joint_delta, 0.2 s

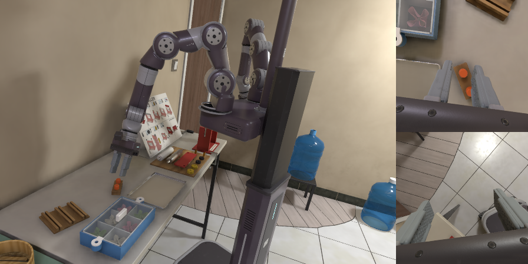R joints 36 32 6 146 68 -28 -173, 207 -416 231, -16 -42 -89, -94 35 0, 94. L joints 44 19 77 71 93 -20 148, 250 481 99, -11 38 -92, 95 30 1, 32. Torso joints 859. Base. Camera -458 980 575, 56 -76 -32, -77 -63 13

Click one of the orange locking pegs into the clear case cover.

R500500500500499500500500 L473552499456509500515500 B500500500
